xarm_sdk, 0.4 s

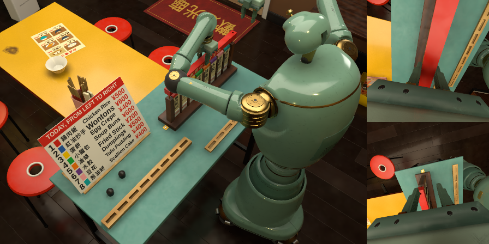R 519 -162 1125, 0 0 -100, -97 -25 0, 44. L 492 125 1036, 0 1 -100, -97 -24 0, 29. Base. Camera -372 894 2119, 47 -36 -80, -60 -80 1
right.set_servo_cartesian([519.2, -161.6, 1125.3, 179.9, -0.3, -75.5])
right.set_gripper_position(339)
left.set_servo_cartesian([491.6, 124.6, 1036.4, -179.8, 0.6, -76.4])
left.set_gripper_position(228)
base.move(0.0, 0.0, 0.0)

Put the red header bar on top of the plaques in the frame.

right.set_servo_cartesian([519.0, -161.4, 1125.5, 180.0, -0.3, -75.5])
left.set_servo_cartesian([492.0, 125.1, 1024.3, -179.8, 0.5, -76.3])
left.set_gripper_position(0)
base.move(-0.2, 0.1, 0.0)
